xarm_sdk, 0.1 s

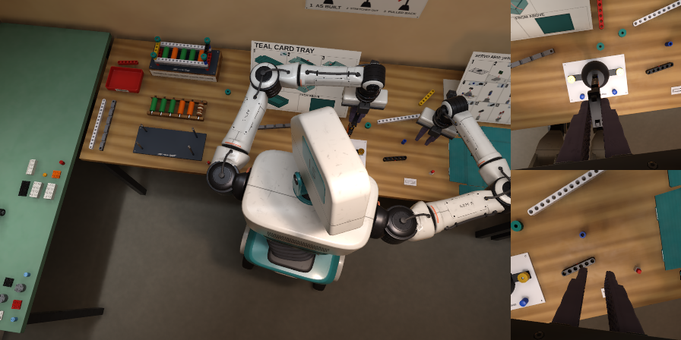R 470 -360 179, 0 0 -100, -24 -97 0, 26. L 415 -87 321, 0 -1 -100, 15 -99 1, 15. Base. Camera -209 29 1524, 28 12 -95, 28 -96 -4
right.set_servo_cartesian([470.0, -359.6, 179.0, 179.9, 0.0, -13.8])
right.set_gripper_position(173)
left.set_servo_cartesian([415.4, -86.8, 320.7, 179.5, -0.2, 8.4])
left.set_gripper_position(100)
base.move(0.0, 0.0, 0.0)

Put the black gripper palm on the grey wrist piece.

right.set_servo_cartesian([470.1, -359.4, 179.0, 179.9, 0.0, -13.8])
left.set_servo_cartesian([416.4, -87.3, 320.6, 179.5, -0.2, 8.5])
left.set_gripper_position(45)
base.move(-0.1, -0.1, 0.0)
